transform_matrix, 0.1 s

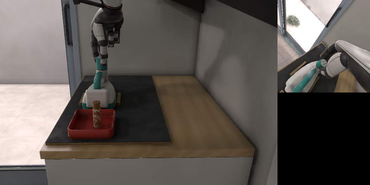R 709 -39 954, -1 1 -100, 57 82 0, 31, tips 21 39 176, 34 90 178, 9 92 178, -14 58 83, -30 58 75. Base. Camera 84 -648 1157, 76 54 -36, 58 -81 1
matrix: -0.819 0.573 -0.011 0.709 0.573 0.820 0.009 -0.039 0.014 0.001 -1.000 0.954; gripper: 0.031; thumb: 0.021 0.039 0.176; index: 0.034 0.090 0.178; middle: 0.009 0.092 0.178; ring: -0.014 0.058 0.083; little: -0.030 0.058 0.075
base: 0.000 0.000 0.000

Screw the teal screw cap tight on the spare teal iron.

matrix: -0.574 0.819 0.002 0.709 0.819 0.574 0.001 -0.039 0.000 0.002 -1.000 0.954; gripper: 0.016; thumb: 0.023 0.060 0.170; index: 0.032 0.081 0.175; middle: 0.009 0.081 0.174; ring: -0.015 0.058 0.081; little: -0.030 0.059 0.073
